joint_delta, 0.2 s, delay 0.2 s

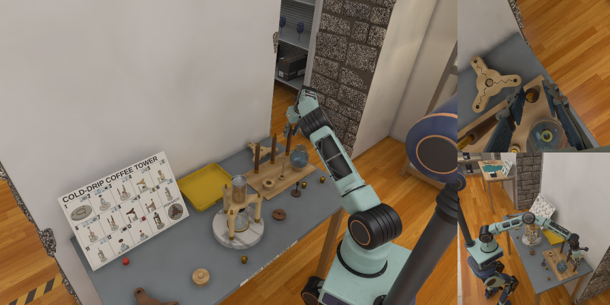R joints 33 64 -44 55 52 57 -34, 511 -575 908, 26 -22 -94, -64 -77 0, 36. Torso joints 331. Base. Camera 62 721 1846, 42 -66 -62, -85 -53 -1

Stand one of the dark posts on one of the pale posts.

R500500500500500499500476 B500500500
